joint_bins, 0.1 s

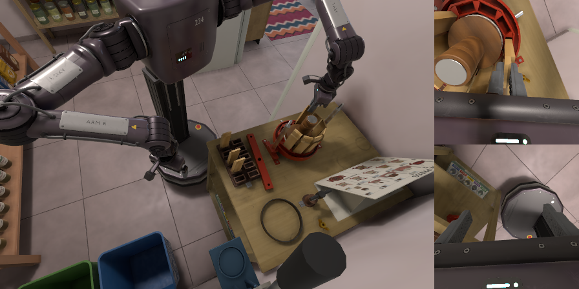R joints 109 69 -129 130 -69 -8 -150, 335 -273 877, 0 0 -100, -89 -45 0, 110. L joints 119 49 -132 89 -71 18 -19, 523 341 959, 0 0 -100, -56 83 -1, 8. Torso joints 734. Base. Camera 636 -368 1618, -32 36 -87, 67 74 6

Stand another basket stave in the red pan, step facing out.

128 128 128 128 128 128 128 255 127 127 128 128 128 127 129 0 128 128 128 128
